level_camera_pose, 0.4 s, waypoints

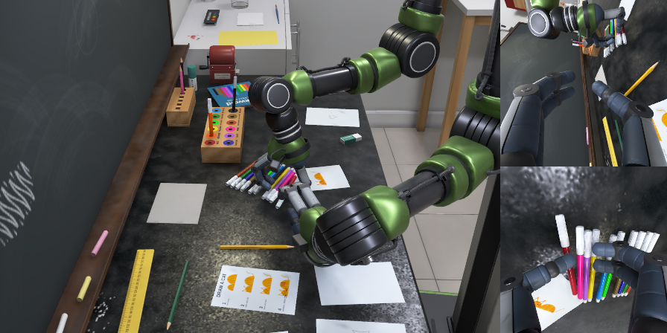R 48 720 1031, -22 97 9, -91 -24 35, 20, tips 0 -18 129, 12 18 131, -12 18 130. L 62 577 781, -33 15 93, 12 99 -12, 22, tips 0 20 146, 12 -19 147, -12 -18 146. Base. Camera 734, -1 54 84, 100 2 0
R512680508478597509409476535020t500500500i500500500m500500500 L515644445467515593512599488022t500500500i500500500m500500500 B500500500

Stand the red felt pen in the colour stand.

R509681500478597509409476535021t500498501 L516644445467515593512599488022t500499500
